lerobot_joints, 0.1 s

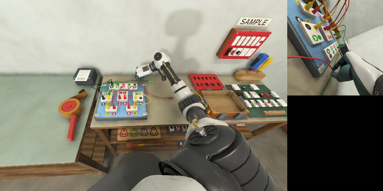R joints 32 44 81 84 -79 -82, 564 -405 52, 42 5 -91, 29 94 18, 0, tips 15 38 125, 16 54 126, 7 44 67, -10 41 60, -21 41 54. Torso joints 284. Base. Head -38 46. Camera 96 -55 578, 48 -42 -77, -61 -79 5
{"j1.pos": 31.9, "j2.pos": 44.1, "j3.pos": 80.6, "j4.pos": 83.6, "j5.pos": -78.8, "j6.pos": -82.4, "grip.pos": 0, "thumb_x.pos": 14.8, "thumb_y.pos": 37.6, "thumb_z.pos": 125.0, "index_x.pos": 16.2, "index_y.pos": 54.2, "index_z.pos": 126.2, "middle_x.pos": 6.5, "middle_y.pos": 43.8, "middle_z.pos": 67.2, "ring_x.pos": -9.6, "ring_y.pos": 41.2, "ring_z.pos": 59.6, "little_x.pos": -21.3, "little_y.pos": 40.9, "little_z.pos": 54.3, "t1.pos": 284.1, "forward.pos": 0.0, "left.pos": 0.0, "turn_left.pos": 0.0, "pan.pos": -38.0, "tilt.pos": 46.2}

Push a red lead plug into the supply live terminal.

{"j1.pos": 28.7, "j2.pos": 49.7, "j3.pos": 81.9, "j4.pos": 91.9, "j5.pos": -76.8, "j6.pos": -78.8, "grip.pos": 0, "thumb_x.pos": 15.8, "thumb_y.pos": 45.6, "thumb_z.pos": 122.0, "index_x.pos": 18.2, "index_y.pos": 44.2, "index_z.pos": 123.1, "middle_x.pos": 6.5, "middle_y.pos": 43.8, "middle_z.pos": 67.1, "ring_x.pos": -10.6, "ring_y.pos": 42.2, "ring_z.pos": 58.6, "little_x.pos": -21.3, "little_y.pos": 40.8, "little_z.pos": 53.3, "t1.pos": 284.1, "forward.pos": 0.0, "left.pos": 0.0, "turn_left.pos": 0.0, "pan.pos": -37.9, "tilt.pos": 46.2}
